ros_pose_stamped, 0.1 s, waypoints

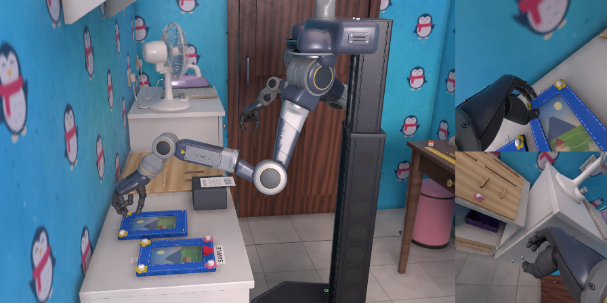R 282 -519 95, 0 0 -100, 100 -9 0, 31, tips 15 24 124, 24 70 126, 6 69 125, -10 40 66, -21 39 60. L 589 290 65, 0 0 -100, -99 -16 0, 22, tips 15 -28 125, 24 -65 126, 7 -65 126, -10 -41 61, -22 -40 56. Base. Camera 186 1383 640, 10 -94 -33, -99 -10 0
right_pose: {position: {x: 0.2818, y: -0.5189, z: 0.0945}, orientation: {x: 0.738, y: 0.675, z: 0.002, w: 0.001}}
right_gripper: {position: 0.0305}
right_thumb: {thumb_x: 0.0150, thumb_y: 0.0241, thumb_z: 0.1241}
right_index: {index_x: 0.0240, index_y: 0.0697, index_z: 0.1256}
right_middle: {middle_x: 0.0062, middle_y: 0.0695, middle_z: 0.1252}
right_ring: {ring_x: -0.0098, ring_y: 0.0400, ring_z: 0.0661}
right_little: {little_x: -0.0213, little_y: 0.0390, little_z: 0.0597}
left_pose: {position: {x: 0.5894, y: 0.2901, z: 0.0653}, orientation: {x: -0.761, y: 0.649, z: -0.001, w: 0.001}}
left_gripper: {position: 0.0225}
left_thumb: {thumb_x: 0.0154, thumb_y: -0.0277, thumb_z: 0.1246}
left_index: {index_x: 0.0238, index_y: -0.0651, index_z: 0.1256}
left_middle: {middle_x: 0.0067, middle_y: -0.0654, middle_z: 0.1255}
left_ring: {ring_x: -0.0104, ring_y: -0.0411, ring_z: 0.0612}
left_little: {little_x: -0.0223, little_y: -0.0404, little_z: 0.0555}
base: {forward: 0.0000, left: 0.0000, turn_left: 0.000}

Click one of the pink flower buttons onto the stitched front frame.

right_pose: {position: {x: 0.2815, y: -0.5199, z: 0.0941}, orientation: {x: 0.738, y: 0.675, z: 0.002, w: 0.000}}
right_gripper: {position: 0.0313}
right_thumb: {thumb_x: 0.0152, thumb_y: 0.0239, thumb_z: 0.1244}
right_index: {index_x: 0.0235, index_y: 0.0695, index_z: 0.1248}
right_middle: {middle_x: 0.0062, middle_y: 0.0696, middle_z: 0.1253}
right_ring: {ring_x: -0.0106, ring_y: 0.0400, ring_z: 0.0662}
right_little: {little_x: -0.0206, little_y: 0.0391, little_z: 0.0597}
left_pose: {position: {x: 0.5609, y: 0.1765, z: 0.0653}, orientation: {x: -0.697, y: 0.717, z: -0.001, w: 0.000}}
left_gripper: {position: 0.0266}
left_thumb: {thumb_x: 0.0153, thumb_y: -0.0257, thumb_z: 0.1241}
left_index: {index_x: 0.0238, index_y: -0.0676, index_z: 0.1256}
left_middle: {middle_x: 0.0066, middle_y: -0.0682, middle_z: 0.1255}
left_ring: {ring_x: -0.0104, ring_y: -0.0411, ring_z: 0.0646}
left_little: {little_x: -0.0213, little_y: -0.0391, little_z: 0.0587}
base: {forward: 0.0001, left: 0.0000, turn_left: 0.000}
